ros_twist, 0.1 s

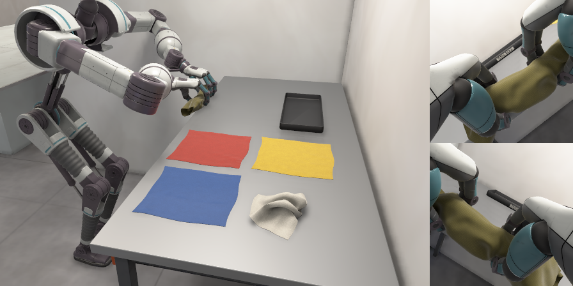R 563 157 871, 40 21 -89, 89 15 43, 27, tips 24 36 152, 30 85 155, 6 82 154. L 563 277 874, 42 -9 -90, -88 19 -43, 20, tips 22 -38 152, 30 -78 154, 6 -80 154. Base. Camera 1013 -1356 1435, -22 87 -44, 97 24 0

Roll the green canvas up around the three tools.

right_twist: {linear: {x: 0.001, y: -0.001, z: 0.014}, angular: {x: 0.00, y: 0.00, z: 0.00}}
right_gripper: {position: 0.010}
right_thumb: {thumb_x: 0.000, thumb_y: 0.000, thumb_z: 0.000}
right_index: {index_x: 0.000, index_y: 0.000, index_z: 0.000}
right_middle: {middle_x: 0.000, middle_y: -0.013, middle_z: 0.006}
left_twist: {linear: {x: 0.005, y: 0.003, z: 0.021}, angular: {x: 0.00, y: 0.00, z: 0.00}}
left_gripper: {position: 0.018}
left_thumb: {thumb_x: 0.000, thumb_y: 0.000, thumb_z: 0.000}
left_index: {index_x: 0.000, index_y: 0.000, index_z: 0.000}
left_middle: {middle_x: 0.000, middle_y: 0.000, middle_z: 0.000}
cmd_vel: {linear: {x: 0.000, y: 0.000}, angular: {z: 0.00}}
